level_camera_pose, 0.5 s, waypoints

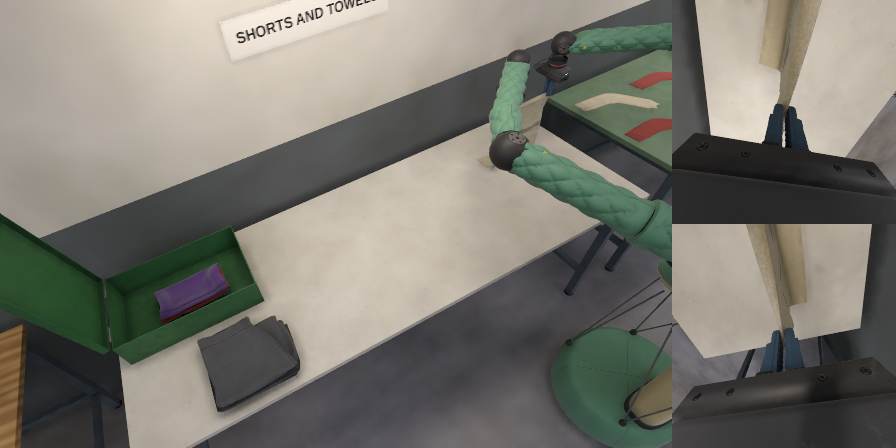R 797 984 1527, -1 100 0, -45 0 89, 6. L 597 985 1426, -1 100 0, 45 0 -89, 6. Base. Camera 1317, -8 75 66, 99 11 0
R699746632499600500455500589006 L649746606499600500545500411006 B500500500

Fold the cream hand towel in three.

R705760621499600500455500589007 L655760595499600500545500411007
